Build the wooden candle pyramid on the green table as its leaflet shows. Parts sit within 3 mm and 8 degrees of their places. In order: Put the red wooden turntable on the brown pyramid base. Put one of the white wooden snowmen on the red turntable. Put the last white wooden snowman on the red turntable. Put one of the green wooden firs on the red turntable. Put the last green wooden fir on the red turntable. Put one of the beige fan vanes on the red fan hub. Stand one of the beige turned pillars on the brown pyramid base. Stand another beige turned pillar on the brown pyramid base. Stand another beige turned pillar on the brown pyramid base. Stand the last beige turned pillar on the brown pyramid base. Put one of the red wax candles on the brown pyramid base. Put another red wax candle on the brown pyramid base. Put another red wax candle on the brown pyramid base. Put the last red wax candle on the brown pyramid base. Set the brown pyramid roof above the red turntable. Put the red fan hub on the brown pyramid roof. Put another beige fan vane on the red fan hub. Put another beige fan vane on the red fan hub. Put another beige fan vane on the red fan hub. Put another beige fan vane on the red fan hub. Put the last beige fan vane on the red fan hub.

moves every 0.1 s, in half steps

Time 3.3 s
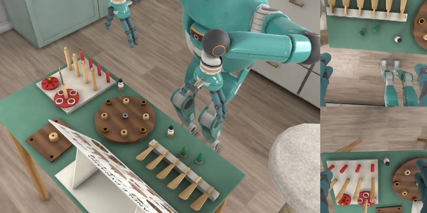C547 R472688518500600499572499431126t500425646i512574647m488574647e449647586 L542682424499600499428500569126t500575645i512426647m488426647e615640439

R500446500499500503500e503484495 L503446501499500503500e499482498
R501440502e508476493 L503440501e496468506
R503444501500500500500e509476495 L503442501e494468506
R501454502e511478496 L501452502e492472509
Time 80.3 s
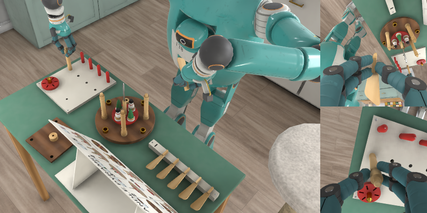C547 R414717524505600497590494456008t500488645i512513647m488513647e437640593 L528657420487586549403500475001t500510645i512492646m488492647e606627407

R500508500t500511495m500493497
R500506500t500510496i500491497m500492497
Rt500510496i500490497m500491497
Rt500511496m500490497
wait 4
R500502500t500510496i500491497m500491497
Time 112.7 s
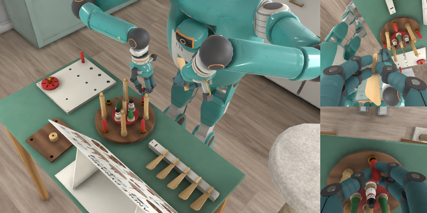C547 R495720472506600495580493441002t500490645i512510646m488507646e439667527 L528657420487586549403500475001t500510645i512492646m488492647e606627407

hold
hold
hold
R501500502
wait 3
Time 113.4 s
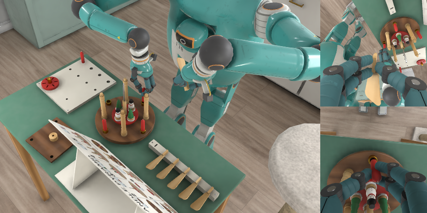C547 R495720472506600495580492441002t500490645i512510646m488507646e439667527 L528657420487586549403500475001t500510645i512492646m488492647e606627407

R501504502
R499510503
R499514503
R500516500
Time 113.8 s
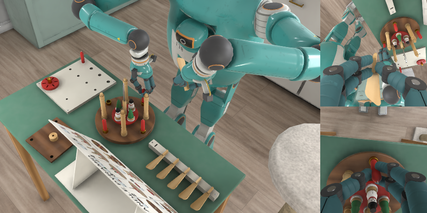C547 R495722473506600495580493441002t500490645i512510646m488507646e439668527 L528658420487586549403500475001t500510645i512492646m488492647e606627407

R500512500
R500504500
hold
hold
R499508498504500499500t500505498i500495498m500497499
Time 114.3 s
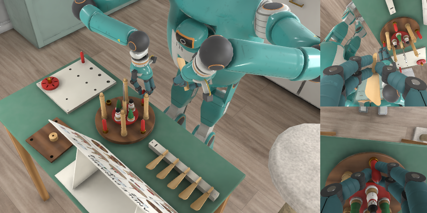C547 R495724473506600495580493441002t500490645i512510646m488507646e439669528 L528657420487586549403500475001t500510645i512492646m488492647e606627407

R499518498508500497500t500500501i500499500m500499500
Rt500498500i500501500m500502500
R500504500t500497500i500503500m500503500
Rt500497499i500504500m500504500
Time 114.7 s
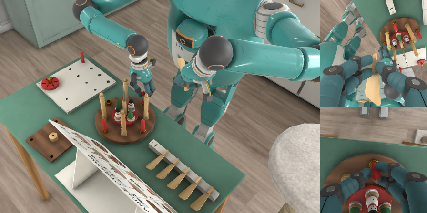C547 R494726472507600499580494441005t500488646i512512647m488509646e440670527 L528658420487586549403500475001t500510645i512492646m488492647e606627407

Rt500492500i500508500m500510500
Rt500490500i500512500m500515500
Ri500508500m500511500
Ri500504500m500506500
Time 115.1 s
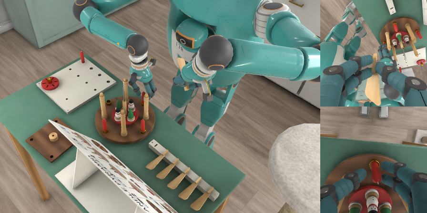C547 R494726472507600499580494441025t500479646i512522647m488521646e440670527 L528657420487586549403500475001t500510645i512492646m488492647e606627407

hold
hold
hold
hold
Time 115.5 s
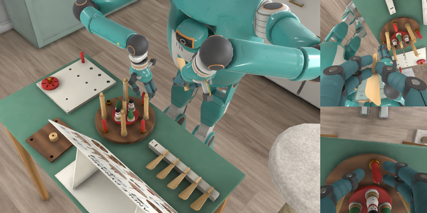C547 R494726472507600499580494441028t500477646i512522647m488522646e440670527 L528657420487586549403500475001t500510645i512492646m488492647e606627407

hold
hold
hold
hold
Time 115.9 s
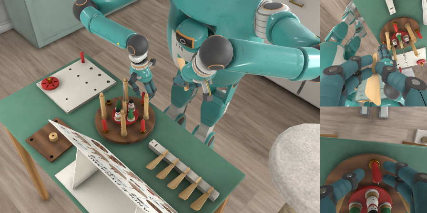C547 R494726472507600499580494441028t500477646i512522647m488522646e440670527 L528657420487586549403500475001t500510645i512492646m488492647e606627407

hold
hold
hold
R498480501
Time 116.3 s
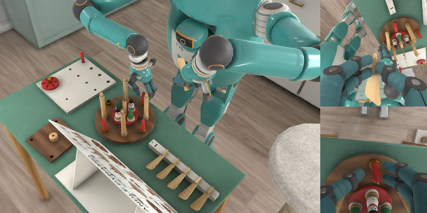C547 R494726472507600499580494441028t500477646i512522647m488522646e440670527 L528657420487586549403500475001t500510645i512492646m488492647e606627407

R496460501
R495452504
R489456512
R472458535
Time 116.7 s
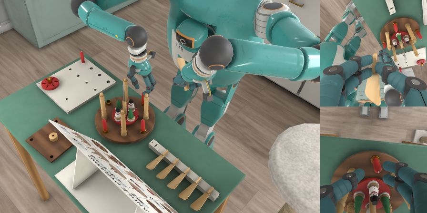C547 R493717474507600498580493441028t500477646i512522647m488522646e438665528 L528657420487586549403500475001t500510645i512492646m488492647e606627407

R453464562
R441472581e464464601
R436480587500500500500e469460616
R432488586
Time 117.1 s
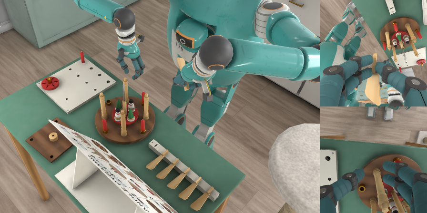C547 R482710489507600498580493441028t500477646i512522647m488522646e431657548 L528657420487586549403500475001t500510645i512492646m488492647e606626407

R429492585499500503500
R424496582 Lt500489495m500509496
R421500579
R419504578
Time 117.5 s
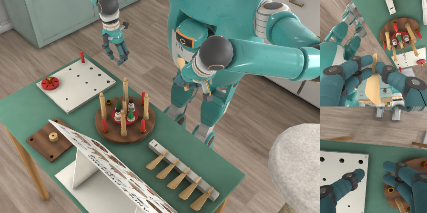C547 R466709508506600497580493441028t500477646i512522647m488522646e432648577 L528657420487586549403500475001t500510645i512492646m488492647e606627407

R417508574500500500500
R414512569
R410514566498500501500
R409520562
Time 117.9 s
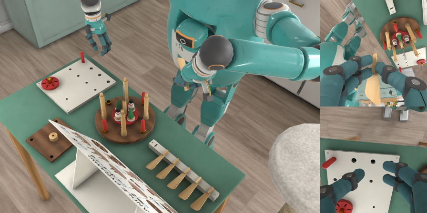C547 R447711523506600496580493441028t500477646i512522647m488522646e440635597 L528657420487586549403500475001t500510645i512492646m488492647e606627407

R410526560
R415534556501500502500
R422542550
R450548532499500503500
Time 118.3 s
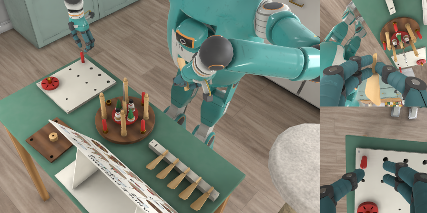C547 R429718535506600496580493441028t500477646i512522647m488522646e445630602 L528658420487586549403500475001t500510645i512492646m488492647e606627407

R479546513
R497528503
hold
hold
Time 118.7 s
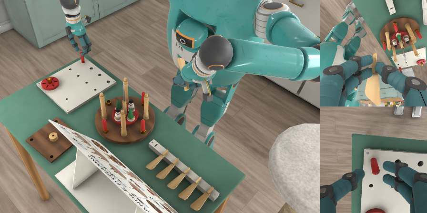C547 R426725537505600495580493441028t500477646i512522647m488522646e444632602 L528657420487586549403500475001t500510645i512492646m488492647e606627407

hold
R499510498t500505500i500495500m500496500
R499520498m500495500
R501526497t500505500i500494500
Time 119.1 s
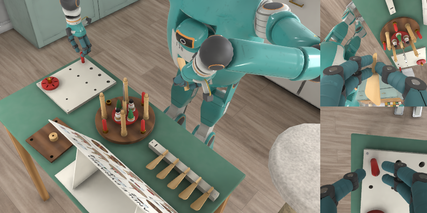C547 R426727537505600496580494441022t500480646i512519647m488520647e443634602 L528657420487586549403500475001t500510645i512492646m488492647e606627407

R501522497t500506500i500494500m500495500
R500516500t500505500i500494500m500495500
R500508500t500505500i500494500m500495500
Rt500505500i500494500m500495500
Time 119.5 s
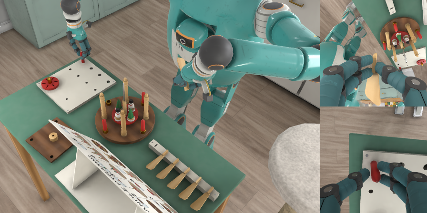C547 R426730537505600495580494441011t500486646i512513647m488514647e442636601 L528657420487586549403500475001t500510645i512492646m488492647e606627407

R500502500t500505500i500494500m500495500
Rt500505500i500494500m500495500
Rt500500499i500499499m500495500
Rt500504498i500496498m500498499
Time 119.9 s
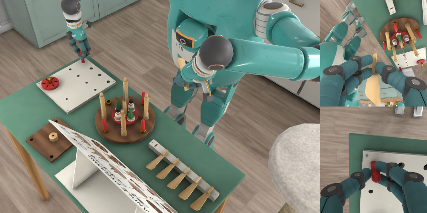C547 R426730537505600495580494441004t500489646i512510648m488510647e442636601 L528657420487586549403500475001t500510645i512492646m488492647e606626407

Rt500508496i500493496m500496497
Rt500511495i500492496m500495497
Rt500509497i500493498m500496498
Ri500494498m500495498
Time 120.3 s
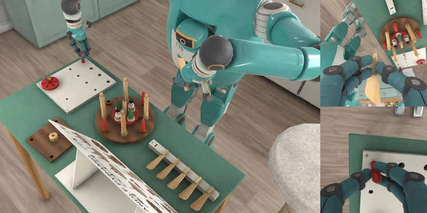C547 R426731537505600495580494441002t500490645i512509646m488510646e442636601 L528658420487586549403500475001t500510645i512492646m488492647e606627407

R500496500
R500480500
R501464497
R509454482
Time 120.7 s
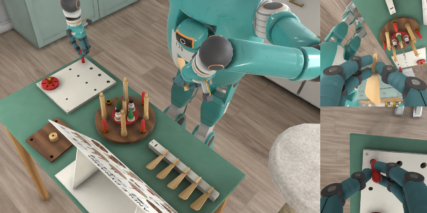C547 R426727536505600495580494441002t500490646i512509647m488510646e443634602 L528657420487586549403500475001t500510645i512492646m488492647e606626407

R519452464
R531454441
R540458423e472528461
R545468415
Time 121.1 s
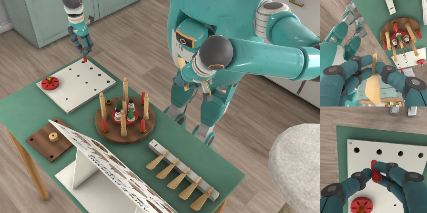C547 R432717525505600495580494441002t500490646i512509647m488510646e440636597 L528657420487586549403500475001t500510645i512492646m488492647e606626407

R548474412
R548482410
R547486408499500498500
R549492408
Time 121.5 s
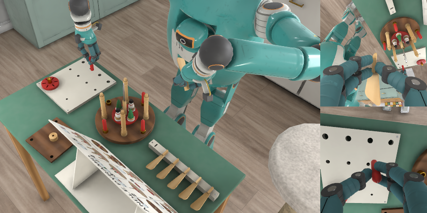C547 R443713505505600496580493441002t500490646i512509647m488510646e433647581 L528657420487586549403500475001t500510645i512492646m488492647e606626407

R550496409
R550504409
R550510409e497530396
R549518414
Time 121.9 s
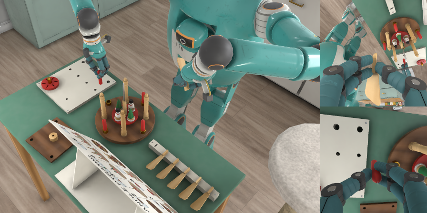C547 R453713485506600496580493441002t500490646i512509647m488510646e430656559 L528658420487586549403500475001t500510645i512492646m488492647e606627407

R543526422
R531532443
R518534466
R506522487
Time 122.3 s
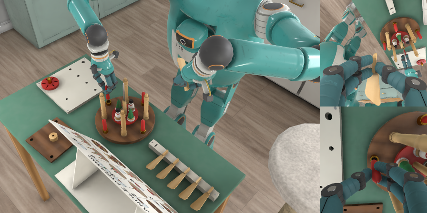C547 R460720472505600496580493441002t500490646i512509647m488510646e432662545 L528657419487586549403500475001t500510645i512492646m488492647e606627407

hold
R500500500
hold
hold
R499502503
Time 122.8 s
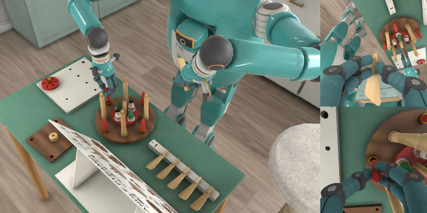C547 R460721472506600495580493441002t500490646i512509647m488510646e432662544 L528657420487586549403500475001t500510645i512492646m488492647e606627407

R499506503
R499512503
R500516500
R500512500
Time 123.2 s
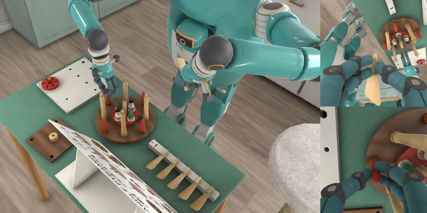C547 R460723472506600495580493441002t500490646i512509647m488510646e432664545 L528658420487586549403500475001t500510645i512492646m488492647e606627407

hold
hold
hold
R500508500503500501500t500506497i500495498m500496499
R502516499504500501500t500498499i500502499m500502500
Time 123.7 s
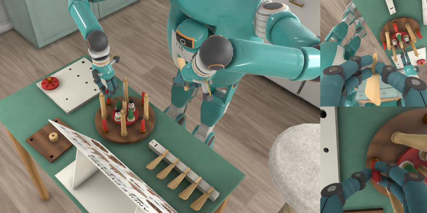C547 R460725473505600496580494441003t500490645i512509647m488510646e432664545 L528657420487586549403500475001t500510645i512492646m488492647e606627407

R501514497t500490500i500510500m500509500
Rt500487500i500513500m500511500
R500500500t500488500i500513500m500512500
Rt500494500i500507500m500506500
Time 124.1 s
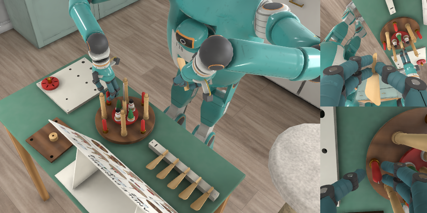C547 R460726472505600497580494441026t500478645i512521647m488521646e433665544 L528657420487586549403500475001t500510645i512492646m488492647e606627407

Ri500502500
hold
hold
hold
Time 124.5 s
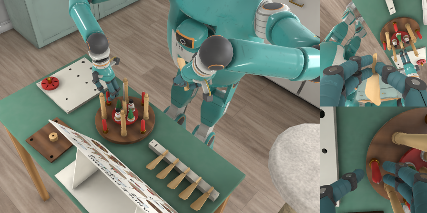C547 R460726472505600497580494441028t500477645i512522647m488522646e433665544 L528657420487586549403500475001t500510645i512492646m488492647e606627407

hold
hold
hold
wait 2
R500480500
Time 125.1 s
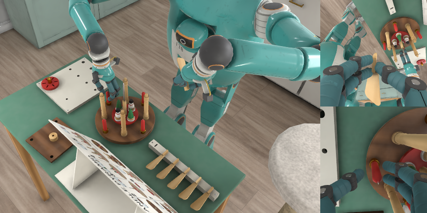C547 R460726472505600497580494441028t500477645i512522647m488522646e433665544 L528657420487586549403500475001t500510645i512492646m488492647e606627407

R498460501
R497450503
R494448506
R485432513
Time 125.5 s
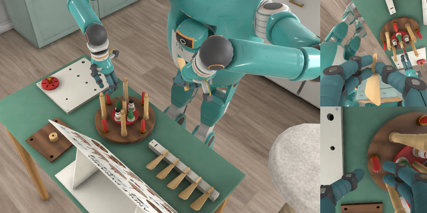C547 R460716473505600497580494441028t500477645i512522647m488522646e432660544 L528657420487586549403500475001t500510645i512492646m488492647e606627407

R476416523501500502500
R465410535
R458412544503500501500
R450416551503500501500
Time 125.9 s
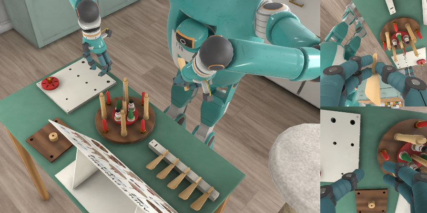C547 R453697480504600497580495441028t500477645i512522647m488522646e430650552 L528657420487586549403500475001t500510645i512492646m488492647e606627407

R443424555503500503500e498448558
R438432561
R435440564501500504500
R431456570501500504500
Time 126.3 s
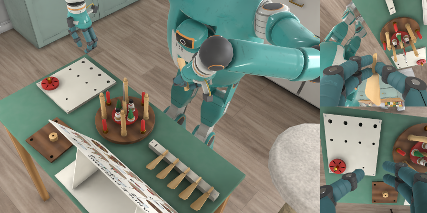C547 R440682493502600498580497441028t500477645i512522647m488522646e431640566 L528658420487586549403500475001t500510645i512492646m488492647e606627407

R431474570503500503500
R445498555
R464518537501500502500
R481516519501500502500
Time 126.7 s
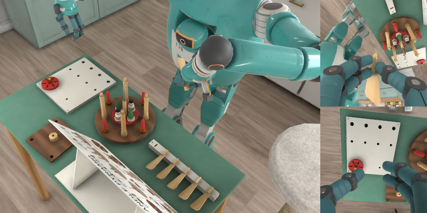C547 R428680505500600499580499441028t500477645i512522647m488522646e433637578 L528657420487586549403500475001t500510645i512492646m488492647e606627407

hold
hold
R501502497
B501500501
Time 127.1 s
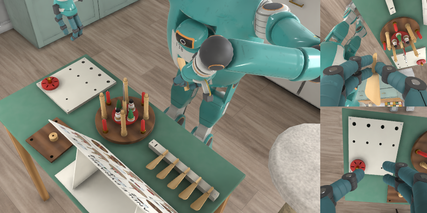C547 R427681506500600499580500441028t500477645i512522647m488522646e433637579 L528657420487586549403500475001t500510645i512492646m488492647e606627407

B509503510
R500500500 B522508523
B533512534
B535512536
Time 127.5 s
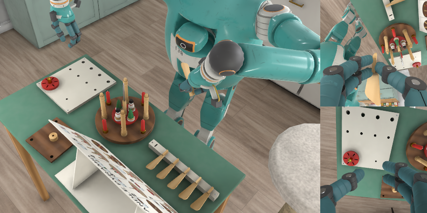C547 R426681491500600499584500445028t500477645i512522647m488522646e428637563 L532657411484587547405499469001t500510645i512492646m488492647e610627402

B526508527
hold
hold
hold
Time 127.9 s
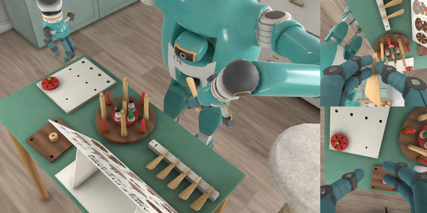C547 R426681476500600500586500450028t500477645i512522647m488522646e423637549 L535657401482586547406500465001t500510645i512492646m488492647e614627397

hold
hold
hold
hold
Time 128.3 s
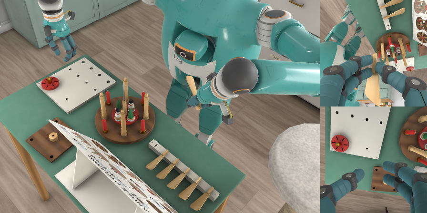C547 R426681477500600500586500450028t500477645i512522647m488522646e424638550 L535658402482586547406500465001t500510645i512492646m488492647e614627398

hold
hold
hold
R495490479500504500500t500494500i500506500m500506500 L493486517500504500500
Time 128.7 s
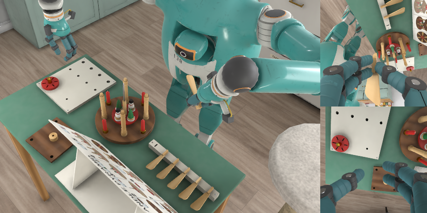C547 R426681477500600500586500450028t500477645i512522647m488522646e424637550 L535658402482586547406500465001t500510645i512492646m488492647e614627398

R490486457500510500500t500491500i500509500m500509500 L484474539500506500500
R484504434499514498500 L472482562500510500500
R480532420499518498500 L468502574500514500500
R479552418498518501500 L474518561500512500500
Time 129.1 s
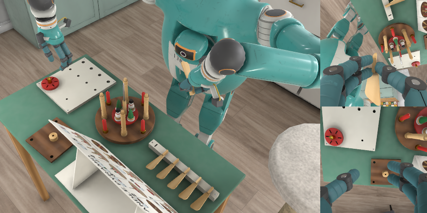C547 R422682464501600499581499441045t500468645i512530647m488530646e422642536 L530655414486586548404500472001t500510645i512492646m488492647e609625398

R480562422498516501500 L484524539
R485570429498516501500 L494518519502502499500
R486574433497516499500
R485580437497514499500
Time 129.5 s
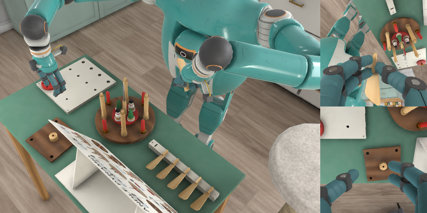C547 R418697448502600498573498432046t500468645i512531647m488531646e424650522 L528658420487586549403500475001t500510645i512492646m488492647e608626397

R485582442498512501500
R487586449498510501500
R489588455498510501500e519536456
R491592461498510501500e520536459
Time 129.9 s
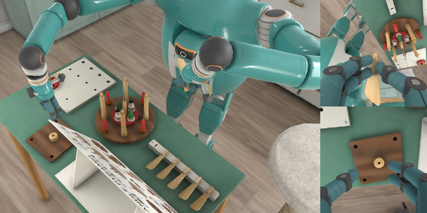C547 R415716437502600498567497426046t500468645i512531647m488531646e428659511 L528658419487586549403500475001t500510645i512492646m488492647e608626397

R493586467498508501500
R495572479
R496550487498502501500
R498526494
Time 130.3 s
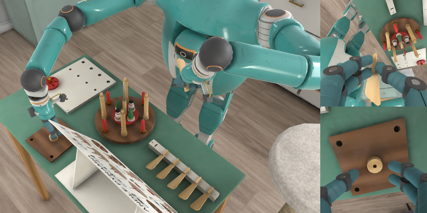C547 R414731432502600497564496423046t500468645i512531647m488531646e431666505 L528658419487586549403500475001t500510645i512492646m488492647e608626397

hold
hold
hold
R500510500t500504500i500496500m500496500
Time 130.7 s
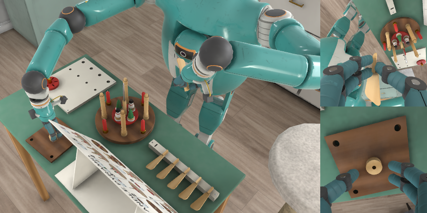C547 R414732431502600496564496423046t500468645i512531647m488531646e432667505 L528658419487586549403500475001t500510645i512492646m488492647e608626397

R500520500t500512500i500488500m500488500
R501524502i500488500
R501522502501500502500t500511500i500488500m500488500
R500516500t500503499i500497499m500498499
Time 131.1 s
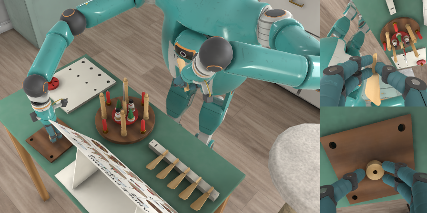C547 R414737432501600497564496423024t500479645i512520647m488521647e432669505 L528658419487586549403500475001t500510645i512492646m488492647e608626397

R500508500t500506498i500495498m500496499
R500504500t500512495i500492497m500492497
Rt500514495i500490497m500489497
Rt500508497i500494498m500493498
Rt500509497i500493498m500493498
hold
R500502500
Rt500510497i500492498m500492498
R500498500t500512496i500491497m500491497
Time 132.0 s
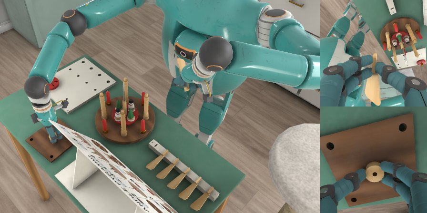C547 R414738432501600497564497423021t500481645i512518646m488519646e433669504 L528658420487586549403500475001t500510645i512492646m488492647e608626397

R500480500t500513495i500490497m500489497
R499456498
R499426498t500513495
R500408500
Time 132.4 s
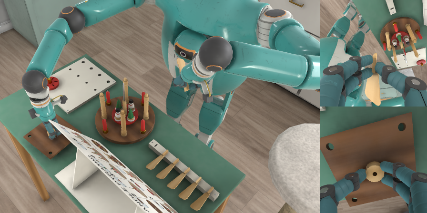C547 R414729431501600497564497423020t500481645i512518646m488519646e431665505 L528658419487586549403500475001t500510645i512492646m488492647e608626397

R507398502
R517396507e489446510
R536400513500502500500e485450518
R556408521500504500500e487458523
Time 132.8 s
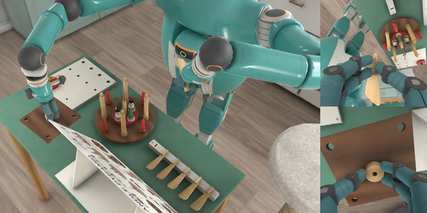C547 R418707433501600496563497423020t500481645i512518646m488519646e428655508 L528658419487586549403500475001t500510645i512492646m488492647e608626397

R572424526501504497500e489470525
R577426529
R585438533502504499500
R589444533
